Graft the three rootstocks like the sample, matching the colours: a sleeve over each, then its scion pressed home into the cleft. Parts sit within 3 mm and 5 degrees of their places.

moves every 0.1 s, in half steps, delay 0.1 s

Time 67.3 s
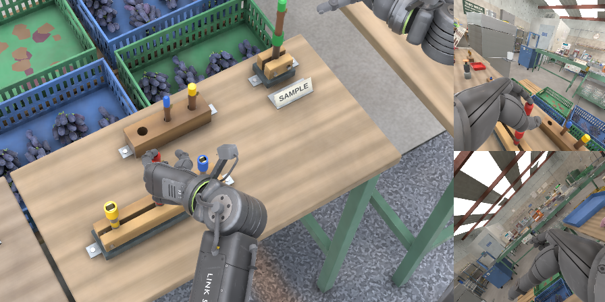C560 R538697437400505496496499600080t513490603i518589604m503590605r489590602l476588586e649719438 L481751395495558582600502505015t513480604i515442606m506464562r492467556l482468550e499744288

L490480520
L489474548i497500500
L493470579502502499500i499500500e496486582
L499480606502504499500i500501500e504486604
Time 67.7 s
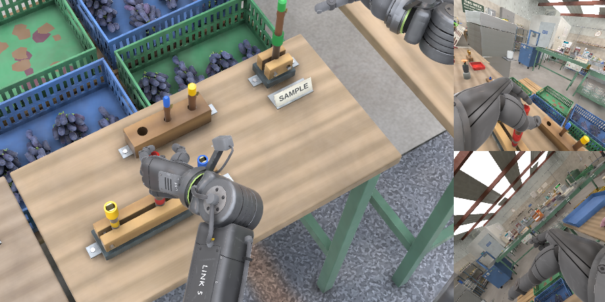C560 R537697437400505496496499600080t513490603i518589604m503590605r489590602l476588586e649719438 L479748400496558581600500505015t513480604i512441606m506464562r492467556l482468550e498743294

L503494624504506499500e512486614
L502528622504506499500i501501500e525496608
L500560610504506501500e533504590
L496596586504506501500
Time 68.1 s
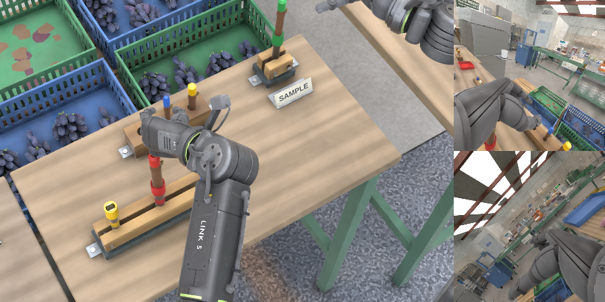C560 R537697438400505496496499600080t513490603i518589604m503590605r489590602l476588586e649719438 L479749418498557582600499502015t513480604i512442606m506464562r492467556l482468550e501742311

L490616563503506501500
L489620542503506501500
L489612529503506501500
L493588522e529512528
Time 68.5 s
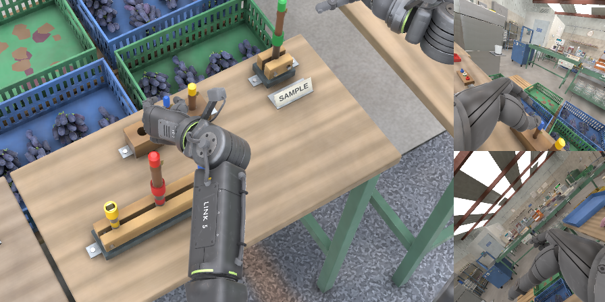C560 R537697437400505496496499600080t513490603i518589604m503590605r489590602l476588586e649719438 L478765429501556583600500499015t513480604i513442606m506464562r492467556l482468550e507745317

L496564518
L498536511
hold
hold
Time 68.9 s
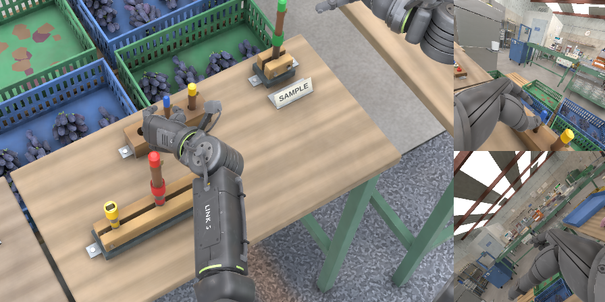C560 R537697438400505496496499600080t513490603i518589604m503590605r489590602l476588586e649719438 L477775432502555583600500498015t513480604i513442606m506464562r492467556l482468550e510746321

hold
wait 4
L499504504
L500510513
L500518525
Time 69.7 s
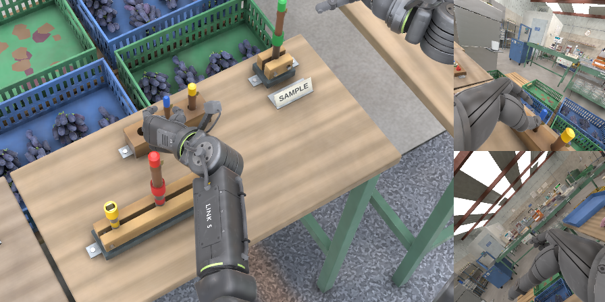C560 R537697437400505496496499600080t513490603i518589604m503590605r489590602l476588586e649719438 L477776433502555583600500498015t513480604i513442606m506464562r492467556l482468550e511746322

L502524535
L502524537
L502522531
L500514519500500500500
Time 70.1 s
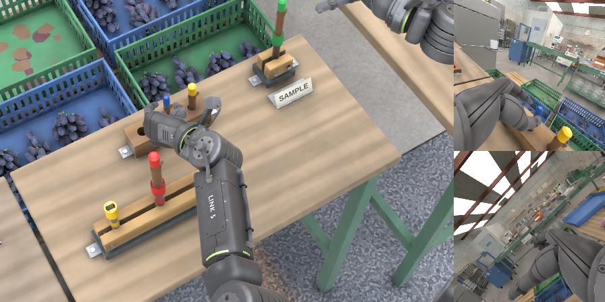C560 R537697438400505496496499600080t513490603i518589604m503590605r489590602l476588586e649719438 L477780439502555583600500498015t513480604i513442606m506464562r492467556l482468550e515744329

hold
hold
hold
hold
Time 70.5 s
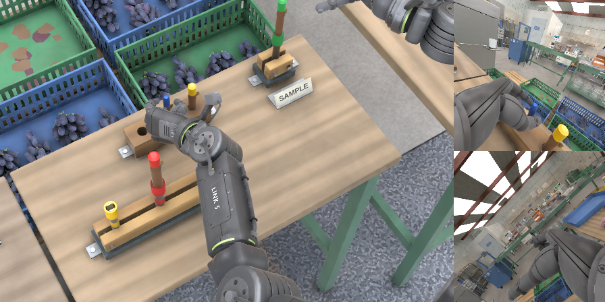C560 R537697437400505496496499600080t513490603i518589604m503590605r489590602l476588586e649719438 L477781441502555583600500498015t513480604i513442606m506464562r492467556l482468550e516744331

hold
Lt500495500i500506500
hold
Lt500495500i500507500
Lt500496500i501507500
Lt500496500i501507500
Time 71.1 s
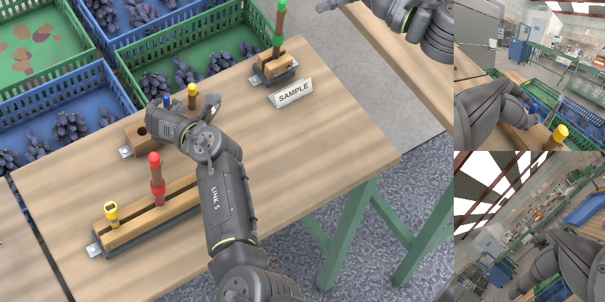C560 R537697438400505496496499600080t513490603i518589604m503590605r489590602l476588586e649719438 L477781441502555583600500498006t513475605i513448606m506464562r492467556l482468550e516744331

Lt500496500i501507500
Lt500498499i500504498
Lt500493498i501508497m500500499r500500499l500499499
L501498497t501488496i502511495m500500497r500500497l501500498
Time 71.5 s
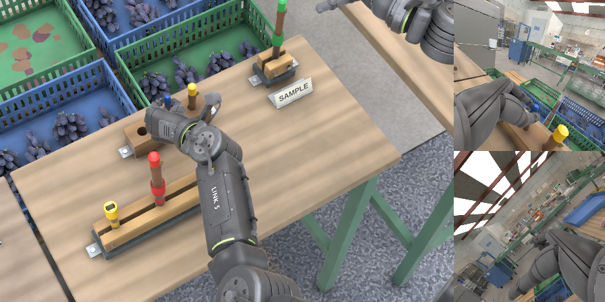C560 R537697437400505496496499600080t513490603i518589604m503590605r489590602l476588586e649719438 L477781441502555583600500498004t513474605i513452606m506464562r492467555l482468550e516744331

Lt501487496i502512496
L501490497t501486496m500500497l501500498
L502478495i502512495m500500497r500500498l501500498
L502460495t501488496i502513495r500500498
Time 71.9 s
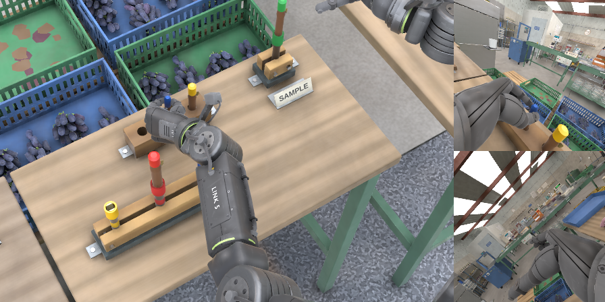C560 R537697438400505496496499600080t513490603i518589604m503590605r489590602l476588586e649719438 L477781441502556583600500498002t512473604i513452606m506464559r492467553l483467548e516743331

L501438496t502488496m500500497r500500498l500500498
L502422495500502500500e468484486
L505410490499502503500m500500497r500500498l500500498e464480483
L516408473496502506500e462486469
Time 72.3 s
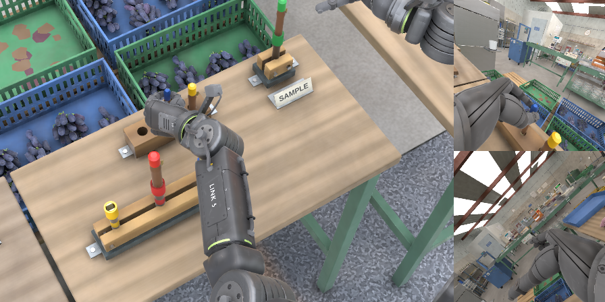C560 R537697438400505496496499600080t513490603i518589604m503590605r489590602l476588586e649719438 L478772440502556583600500497002t513473604i513453606m506464556r492467551l483467545e512742328

L533410448493500509500e462498452
L550418424489500512500m500499498r499499498l500499499e463508435
L562430403488500515500e466514425
L567442394487500517500e472514425
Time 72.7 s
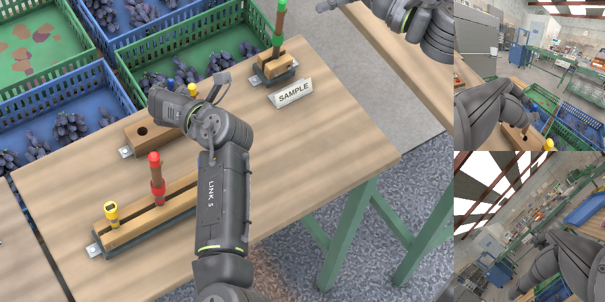C560 R537697438400505495495499600080t513490603i518589604m503590605r489590602l476588586e649719438 L482758433499559581600505497002t513473604i513453606m506463553r492466549l482467544e506742320

L566452397487500517500e478512431
L559460408488500515500e484508442
L551466421489500510500e488506453
L541472435492500507500r500499499l500499499
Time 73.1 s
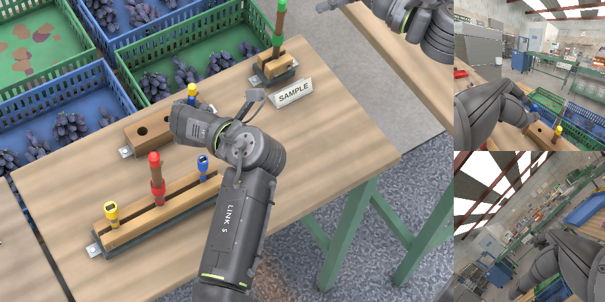C560 R537697437400505496495499600080t513490603i518589604m503590605r489590602l476588586e649719438 L492751417494564577599513497003t513473604i513453606m506462553r492466548l482466544e502744310

L531478449496500506500
L520484466
hold
L505494490
